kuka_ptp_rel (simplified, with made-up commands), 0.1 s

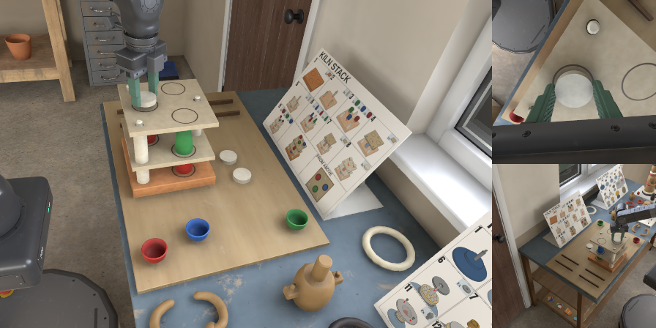R joints -34 16 98 0 66 77, 409 158 235, 0 0 -100, 68 73 0, 49. Torso joints 445. Base. Camera 386 -615 724, 27 70 -66, 96 -25 13

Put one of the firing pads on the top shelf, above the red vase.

PTP_REL {A1 0.02, A2 0.12, A3 0.30, A4 0.00, A5 -0.41, A6 -0.02}
GRIP(43.8)
